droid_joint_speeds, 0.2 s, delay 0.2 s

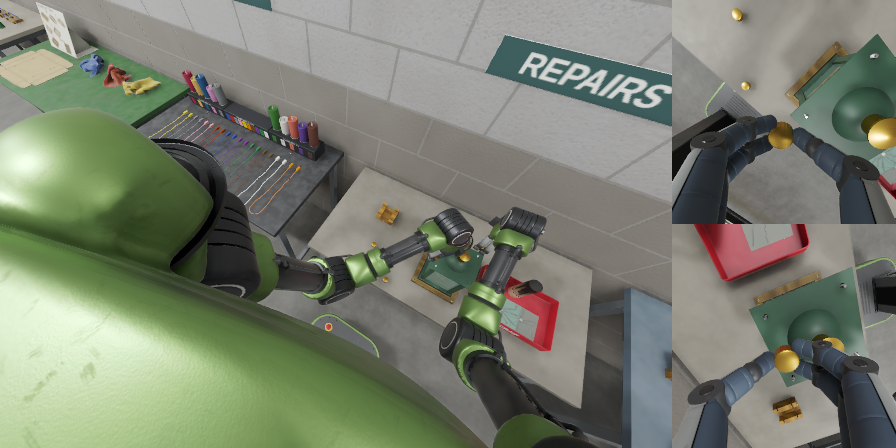R joints 0 21 87 -9 -73 -165, 641 -234 274, -7 2 -100, -96 26 7, 15, tips 0 -16 144, 12 16 145, -12 16 146. L joints -36 19 90 9 -74 165, 515 -112 275, -5 6 -100, 63 -77 -8, 14, tips 0 15 145, 12 -15 146, -12 -17 146. Torso joints 831. Base. Camera 90 33 1018, 40 26 -88, 54 -84 0

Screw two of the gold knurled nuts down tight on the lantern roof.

[0.02, 0.02, -0.08, -0.01, 0.07, 0.02, 1.00, 0.000, 0.000, 0.000, 0.000, 0.000, 0.000, 0.000, 0.000, 0.000, -0.01, 0.02, -0.10, 0.00, 0.07, -0.01, 1.00, 0.000, 0.000, 0.000, 0.000, 0.000, 0.000, 0.000, 0.000, 0.000, 0.000, 0.000, 0.000, 0.00]
